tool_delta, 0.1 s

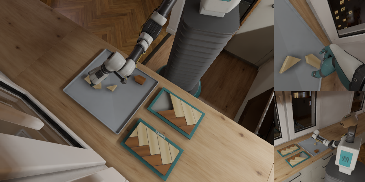R -233 778 416, -29 89 36, -77 0 -63, 51, tips 15 2 125, 15 92 126, 6 43 74, -10 40 66, -21 39 60. Base. Camera 851, -1 91 41, 100 1 0

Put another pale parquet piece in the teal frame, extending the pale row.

R500499500500500500501t500499500i500500500m500500500r500500500l499500499 B495480499
